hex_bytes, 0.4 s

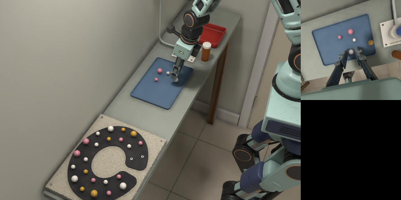R 102 1048 1107, -19 98 9, 45 0 89, 29. Base. Camera 1108, 0 74 67, 100 0 0

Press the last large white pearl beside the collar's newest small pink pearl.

7F57FA865800800800C99800800800
